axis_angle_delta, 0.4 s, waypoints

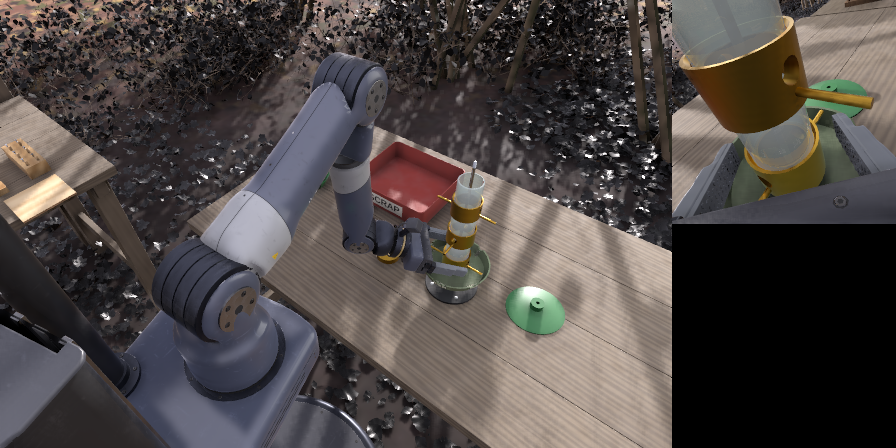R 493 -261 106, 39 -86 -34, -91 -41 0, 85. Base. Camera -187 -341 881, 61 34 -71, 43 -90 -6

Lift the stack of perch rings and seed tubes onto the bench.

position: 0.0 0.0 0.1; gripper: 4.3
base: 0.0 0.0 0.0
